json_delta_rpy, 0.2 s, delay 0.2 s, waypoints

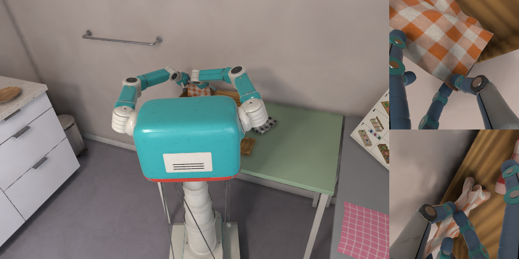R 683 -52 139, 72 -16 -67, -50 54 -67, 0, tips 0 -6 124, 75 0 122, 0 7 122, -75 0 122. L 724 61 140, 64 -38 -67, -55 38 -74, 0, tips 0 4 122, 76 0 122, 0 -10 124, -85 0 117. Base. Camera -959 -134 1095, 78 9 -62, 4 -100 -9

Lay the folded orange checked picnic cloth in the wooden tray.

{"right": {"position": {"x": -23.7, "y": 9.6, "z": -14.6}, "rotation": {"roll": -0.2, "pitch": -0.9, "yaw": -0.2}, "thumb": {"thumb_x": 0.0, "thumb_y": 24.2, "thumb_z": -17.8}, "index": {"index_x": 0.4, "index_y": 0.0, "index_z": -0.1}, "middle": {"middle_x": 0.0, "middle_y": -30.9, "middle_z": -25.2}, "ring": {"ring_x": -0.1, "ring_y": 0.0, "ring_z": -0.1}}, "left": {"position": {"x": -23.3, "y": 8.2, "z": -13.9}, "rotation": {"roll": -0.4, "pitch": -0.8, "yaw": -0.2}, "thumb": {"thumb_x": 0.0, "thumb_y": -21.0, "thumb_z": -16.6}, "index": {"index_x": 0.6, "index_y": 0.0, "index_z": -0.5}, "middle": {"middle_x": 0.0, "middle_y": 31.9, "middle_z": -24.7}, "ring": {"ring_x": -0.7, "ring_y": 0.0, "ring_z": -0.2}}, "base": {"forward": -0.1, "left": 0.0, "turn_left": 0.0}}
